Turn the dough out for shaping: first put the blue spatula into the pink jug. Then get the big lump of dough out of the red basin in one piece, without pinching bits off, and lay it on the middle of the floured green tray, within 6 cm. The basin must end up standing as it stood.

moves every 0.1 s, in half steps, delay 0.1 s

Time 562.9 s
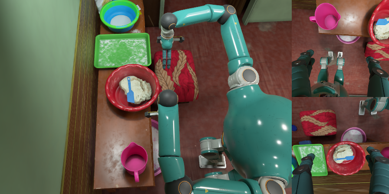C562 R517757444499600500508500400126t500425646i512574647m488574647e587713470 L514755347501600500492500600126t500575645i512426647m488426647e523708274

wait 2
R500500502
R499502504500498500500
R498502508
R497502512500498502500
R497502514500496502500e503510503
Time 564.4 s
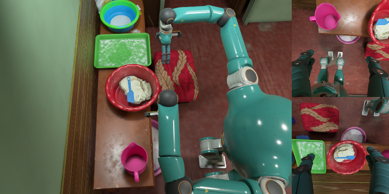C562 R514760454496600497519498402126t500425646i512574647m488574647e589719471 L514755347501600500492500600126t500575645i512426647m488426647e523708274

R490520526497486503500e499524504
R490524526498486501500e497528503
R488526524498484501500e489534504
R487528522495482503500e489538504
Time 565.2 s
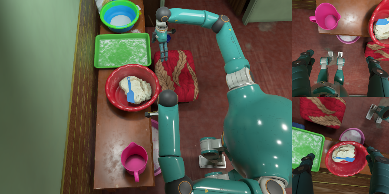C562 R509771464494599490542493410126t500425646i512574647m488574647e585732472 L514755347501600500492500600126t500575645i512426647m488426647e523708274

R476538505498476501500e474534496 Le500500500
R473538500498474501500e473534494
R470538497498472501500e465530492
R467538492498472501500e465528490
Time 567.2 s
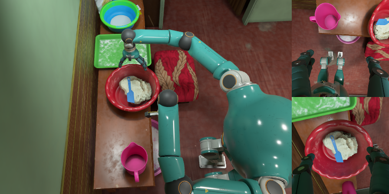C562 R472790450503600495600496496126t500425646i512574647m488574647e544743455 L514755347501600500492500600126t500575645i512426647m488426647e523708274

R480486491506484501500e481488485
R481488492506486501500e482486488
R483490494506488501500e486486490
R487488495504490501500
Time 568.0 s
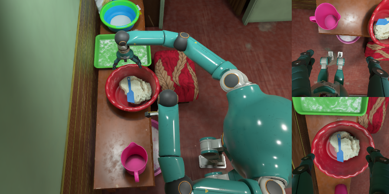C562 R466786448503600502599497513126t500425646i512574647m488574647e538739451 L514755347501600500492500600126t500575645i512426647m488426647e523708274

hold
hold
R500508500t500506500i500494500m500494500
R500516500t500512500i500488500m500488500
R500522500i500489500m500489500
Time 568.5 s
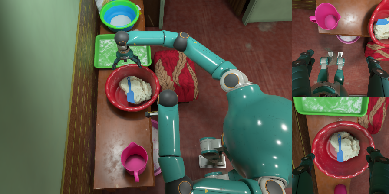C562 R466786448503600502599497514126t500426646i512572647m488572647e538740451 L514755347501600500492500600126t500575645i512426647m488426647e523708274

R500526500t500510499i500490499m500490499
R500532500t500507500i500489500m500489500
R500536500t500506500i500489500m500489500
R500540500t500505500i500488500m500488500
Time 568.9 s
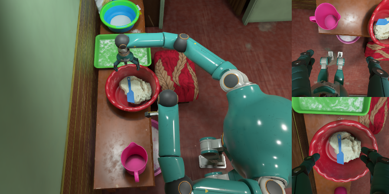C562 R466793448503600502599497514098t500441646i512556647m488556647e539743451 L514755347501600500492500600126t500575645i512426647m488426647e523708274

R500544500t500506500i500489500m500489500
R500544498t500507500i500489500m500489500
R502544500t500508500i500488500m500488500
R502542500t500509500i500488500m500488500
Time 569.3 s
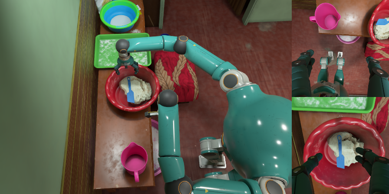C562 R466801448503600503599497514081t500447646i512544647m488544647e539746451 L514755347501600500492500600126t500575645i512426647m488426647e523708274

R500542500t500509500i500488500m500488500
R500540500t500509500i500488500m500488500
R500534500t500509500i500489500m500489500
R500528500t500511500i500494500m500494500
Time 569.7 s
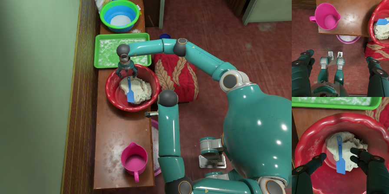C562 R466810448503600503599497514057t500457646i512531647m488531647e539750450 L514755347501600500492500600126t500575645i512426647m488426647e523708274

R500524500t500512500i500496500m500496500
R500520500t500512500
R500514500t500503499i500496499m500496499
R500508500t500509498i500492498m500492498
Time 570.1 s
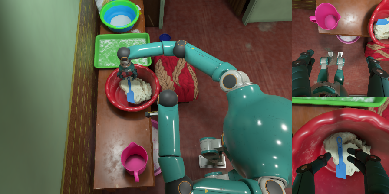C562 R466816448503600503599497514035t500472646i512524647m488524647e539752449 L514755347501600500492500600126t500575645i512426647m488426647e523708274

Rt500503499i500498499m500498499
Rt500509498i500496499m500496499
Rt500500501i500504501m500504501
R500502500i500504501m500504501
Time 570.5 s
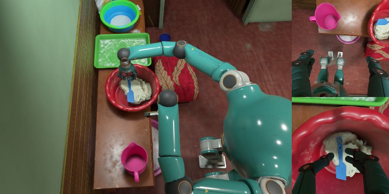C562 R466817448503600503599497514024t500478644i512519646m488519646e539752449 L514755347501600500492500600126t500575645i512426647m488426647e523708274

R501516506500500502500
R500534510
R499542512498500501500
R498540510498500501500
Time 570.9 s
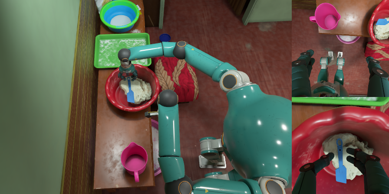C562 R466822450502600502599498514030t500476646i512523646m488523646e539755448 L514755347501600500492500600126t500575645i512426647m488426647e523708274

R499530506498502501500
R500522502
R500516502
R500512500
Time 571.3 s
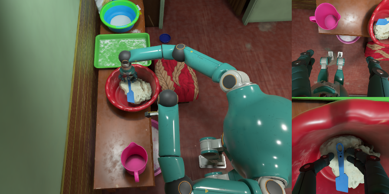C562 R466827451501600501599499513030t500476646i512523646m488523646e539757447 L514755347501600500492500600126t500575645i512426647m488426647e523708274

R500510500
hold
Rm500501501
Rt500504500i500496500m500497501
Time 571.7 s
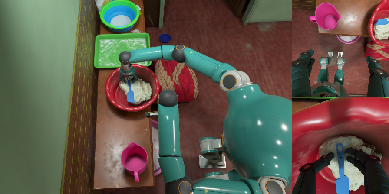C562 R465828451501600501599499513030t500476645i512523646m488523646e538758447 L514755347501600500492500600126t500575645i512426647m488426647e523708274

Rt500505500i500495500m500496500
Rt500505500m500495500
Rt500505500i500495500m500495500
R502504500t500505500i500495500m500495500
Rt500506500i500495500m500495500
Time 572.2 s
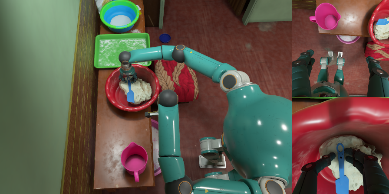C562 R465828451501600501599499513022t500480646i512518646m488520647e538758447 L514755347501600500492500600126t500575645i512426647m488426647e523708274

Rt500506500i500498500m500494500
Rt500507499i500501500m500494500
Rt500501499m500493499
Rm500492499
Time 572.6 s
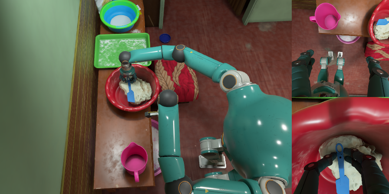C562 R466828451501600501599499513016t500483647i512516647m488517648e539758447 L514755347501600500492500600126t500575645i512426647m488426647e523708274

Rm500492499
Rm500492499
Ri500499499m500496498
Rt500507498i500496499m500494497
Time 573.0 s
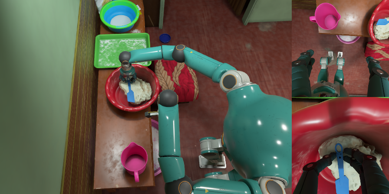C562 R466829451501600501599499513017t500481646i512517647m488514648e539758447 L514755347501600500492500600126t500575645i512426647m488426647e523708274

Rt500511496i500493498m500491496
Rt500513495i500492498m500489496
hold
Ri500494498
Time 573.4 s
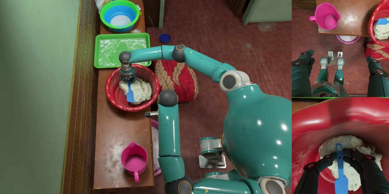C562 R466829451501600501599499513012t500484645i512513646m488513647e539758447 L514755347501600500492500600126t500575645i512426647m488426647e523708274

hold
hold
hold
hold
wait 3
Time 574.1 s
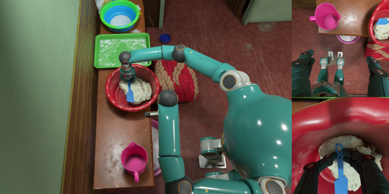C562 R466829451501600501599499513012t500484645i512513646m488513647e539758447 L514755347501600500492500600126t500575645i512426647m488426647e523708274

hold
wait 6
R501478496499496504500
R501450494501492506500
R500420492500488508500
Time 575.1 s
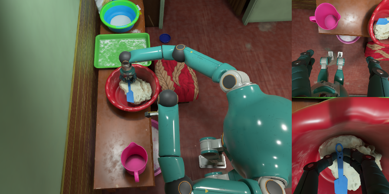C562 R466827451500600501599500514012t500484645i512513646m488513647e540757448 L514755347501600500492500600126t500575645i512426647m488426647e523708274

R501404488500486510500
R503398480499480512500
R505402470498476516500
R507418461498474518500
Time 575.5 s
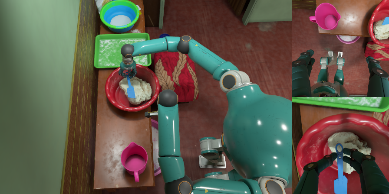C562 R466805447490600500596509528012t500484645i512513646m488513647e547745457 L514755347501600500492500600126t500575645i512426647m488426647e523708274

R507434454497472520500
R506448450497470520500
R508460448497470520500
R508468447497468522500
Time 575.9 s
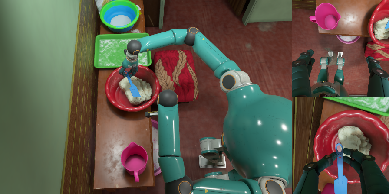C562 R467791437476597496585523547012t500484645i512513646m488513647e553738462 L514755347501600500492500600126t500575645i512426647m488426647e523708274

R507472446497468522500
R507476446497470520500
R507476446499470520500
R507474446499470522500
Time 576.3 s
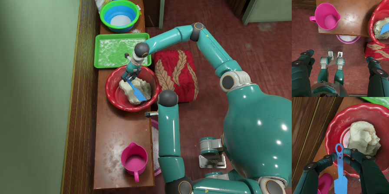C562 R468785424462592488567536565012t500484645i512513646m488513647e558734464 L514755347501600500492500600126t500575645i512426647m488426647e523708274

R507474446497470522500
R507474446497470520500
R507474446497470520500
R507476446497470520500
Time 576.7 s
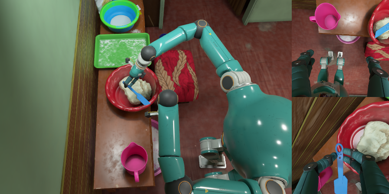C562 R469780414453586479546544577012t500484645i512513646m488513647e560732465 L514755347501600500492500600126t500575645i512426647m488426647e523708274

R507476446499470522500
R507476446499470522500
R507478446497470520500e502496500
R505480444497470520500
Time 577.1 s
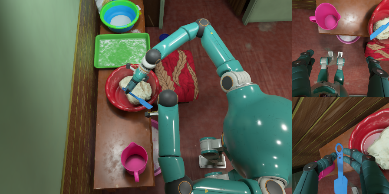C562 R471775401446577467520550584012t500484645i512513646m488513647e562730466 L514755347501600500492500600126t500575645i512426647m488426647e523708274

R505482444499470522500
R505484444499470522500
R505484444497470522500
R506486442497470522500
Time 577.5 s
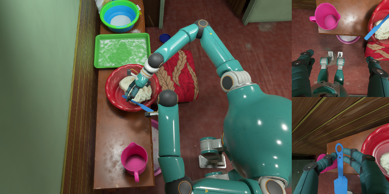C562 R472770387443567452489551585012t500484645i512513646m488513647e560734465 L514755347501600500492500600126t500575645i512426647m488426647e523708274

R506488442499470520500
R506490442499468520500
R506492442497468522500
R504494441497470522500
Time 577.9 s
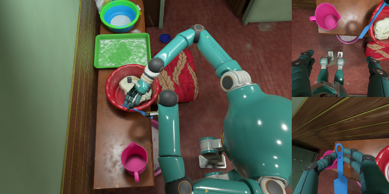C562 R473767375446559440465548580012t500484645i512513646m488513647e557740463 L514755347501600500492500600126t500575645i512426647m488426647e523708274

R504494439499470522500
R506498438499470520500
R506498438499470520500
R504498437499470522500
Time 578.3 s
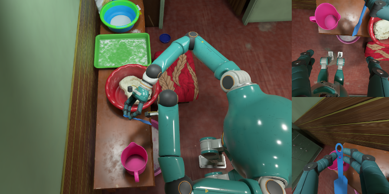C562 R474766362452550428440541568012t500484645i512513646m488513647e551749459 L514755347501600500492500600126t500575645i512426647m488426647e523708274

R504498437497470522500
R504498439497470522500
R504500439499470522500
R504500437499470520500
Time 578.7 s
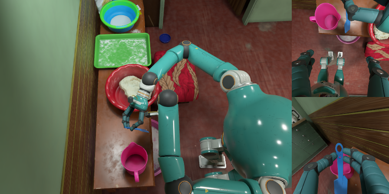C562 R476766346464541416418529549012t500484645i512513646m488513647e542760449 L514755347501600500492500600126t500575645i512426647m488426647e523708274

R504498437499470520500
R504498437499470522500
R504498439499470522500
R504498439499472520500
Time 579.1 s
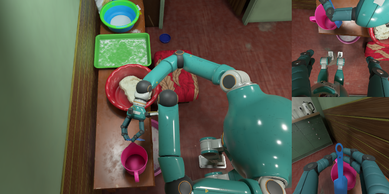C562 R477766332478536410405515529012t500484645i512513646m488513647e535767438 L514755347501600500492500600126t500575645i512426647m488426647e523708274

R503498443499474520500
R503498453500478516500
R502498467499484512500
R502498484499492506500
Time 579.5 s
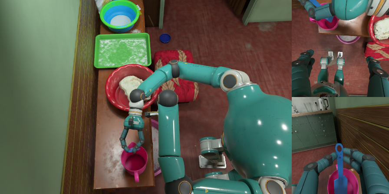C562 R478765321490534407401501511012t500484645i512513646m488513647e529770428 L514755347501600500492500600126t500575645i512426647m488426647e523708274

R501500496
hold
hold
R495518485
R492538471
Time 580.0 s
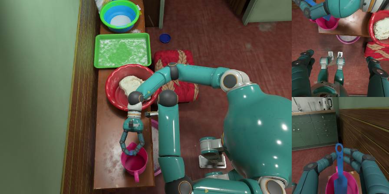C562 R478765319492534406400500509012t500484645i512513646m488513647e529771426 L514755347501600500492500600126t500575645i512426647m488426647e523708274

R494566480
R498588500
R500600510
R502600511
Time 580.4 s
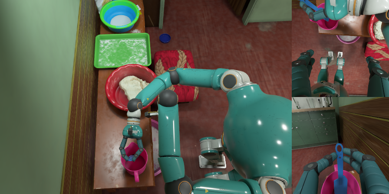C562 R477781316492534406400500509012t500484645i512513646m488513647e533779424 L514755347501600500492500600126t500575645i512426647m488426647e523708274

R502592511
R500576508
R499558504
R500542500t500508497i500496498m500493497
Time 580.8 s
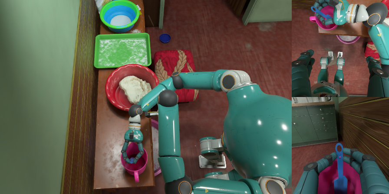C562 R477798318492534406400500508012t500484645i512513646m488513647e538786422 L514755347501600500492500600126t500575645i512426647m488426647e523708274

R500522500t500503499i500498499m500498499
Rt500499500i500501500m500501500
R500500500t500498500i500502500m500502500
Rt500497500i500503500m500503500
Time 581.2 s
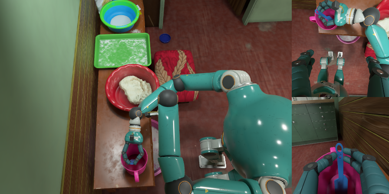C562 R477804318492534406400500509014t500483645i512514646m488514647e539788421 L514755347501600500492500600126t500575645i512426647m488426647e523708274

Rt500496500i500504500m500504500
Rt500495500i500505500m500507499
Rt500497500
Ri500503500
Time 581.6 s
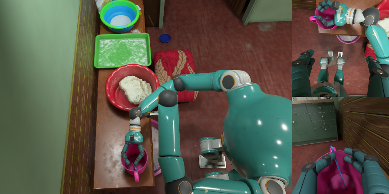C562 R477804318492534406400500509022t500479645i512518646m488518647e539788421 L514755347501600500492500600126t500575645i512426647m488426647e523708274

hold
hold
hold
R502478511500502498500t500498500i500502500m500501500
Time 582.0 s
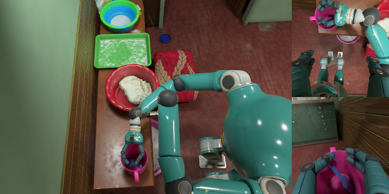C562 R477804318492534406400500509026t500478645i512521646m488522646e539788421 L514755347501600500492500600126t500575645i512426647m488426647e523708274

R502454525503508495500t500495500i500505500m500504500
R502440544507516489500t500487500i500514500m500513500
R501438556508522483500t500480500i500521500m500520500e501442572
R501450564509526480500t500475500i500526500m500526500
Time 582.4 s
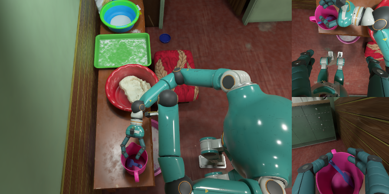C562 R477794325486538408402505518042t500470645i512529646m488529646e539783428 L514755347501600500492500600126t500575645i512426647m488426647e523708274

R501466566509526478500t500476500i500528500m500528500
R501480566509528478500t500472500i500526500m500524500
R499484566509528480500t500476500i500524500m500524500
R499486564509528480500t500481500
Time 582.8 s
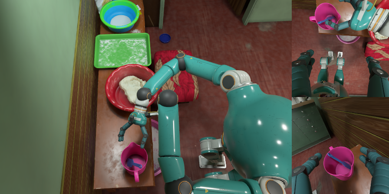C562 R477787340474547416410519539105t500439646i512561647m488560647e541770443 L514755347501600500492500600126t500575645i512426647m488426647e523708274

R499488564509528478500t500492500i500509500m500511500
R497488565509528478500t500496500
R497486565509528478500m500501500
R497486563511528480500
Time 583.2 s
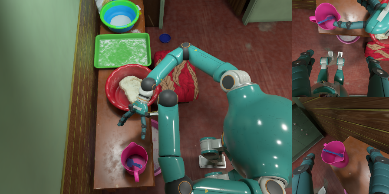C562 R476784356464559427426530561126t500425646i512574647m488575647e547757454 L514755347501600500492500600126t500575645i512426647m488426647e523708274

R497486563511528480500
R497486563509528478500t500501500
R497486563509528478500
R497486563511528480500
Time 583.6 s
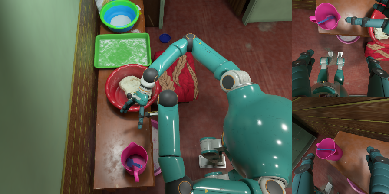C562 R476781371460569440447535577126t500425646i512574647m488574647e551747459 L514755347501600500492500600126t500575645i512426647m488426647e523708274

R497486565511528480500
R497486565511528478500
R497486563509528478500
R497488563509528478500
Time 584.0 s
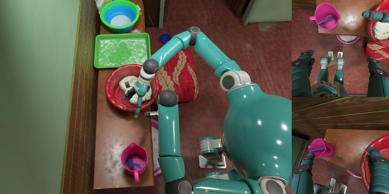C562 R475778383460579453467536587126t500425646i512574647m488574647e553740461 L514755347501600500492500600126t500575645i512426647m488426647e523708274

R495488565511528480500
R495486565511528480500
R497486563511528478500
R497486563511528478500
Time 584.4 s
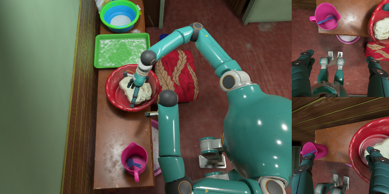C562 R475775400465589469496532595126t500425646i512574647m488574647e554733462 L514755347501600500492500600126t500575645i512426647m488426647e523708274

R495486565511528480500
R495488565511528480500
R495488565511528478500
R495488565511528478500
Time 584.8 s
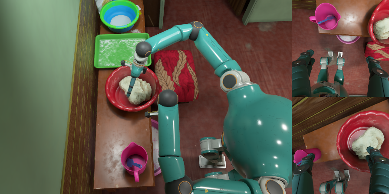C562 R474773412473594481518525595126t500425646i512574647m488574647e553731462 L514755347501600500492500600126t500575645i512426647m488426647e523708274

R494488562511528480500
R493486564511528480500
R495486565511528480500
R496488561511526480500
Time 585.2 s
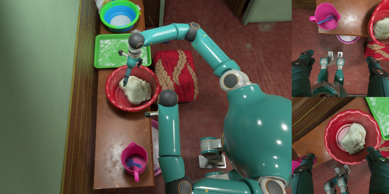C562 R474770427486599492541513590126t500425646i512574647m488574647e549731459 L514755347501600500492500600126t500575645i512426647m488426647e523708274

R495488556510524482500
R495490546508520483500
R496494534507516489500
R498498518503508495500
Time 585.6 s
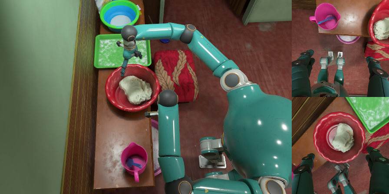C562 R473768438498600499557502582126t500425646i512574647m488574647e544731456 L514755347501600500492500600126t500575645i512426647m488426647e523708274

R501498506
hold
hold
R500502500
R500510500e498506500 L500508500e498514501
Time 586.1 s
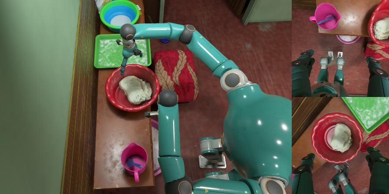C562 R473767440500600500559500581126t500425646i512574647m488574647e543731455 L514755347501600500492500600126t500575645i512426647m488426647e523708274

R498522500e498520501 L498522500e491536502
R498538500500500498500e496538501 L498538500e487556501
R498548500e495548503 L498548500500500498500e485564503
R500558500e499554506 L500556500e483568502
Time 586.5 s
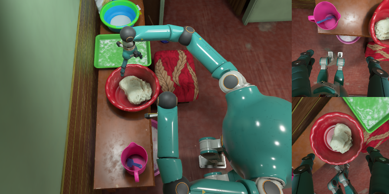C562 R473772440500600500559500581126t500425646i512574647m488574647e543735455 L514760347501600500492500600126t500575645i512426647m488426647e521715274

R500556500e499552506 L500556500e483566502
R500548502e499546506 L500548500e485558503
R500540500e497544505 L500542500e487552503
R500542500e497546505 L500542500e487554503
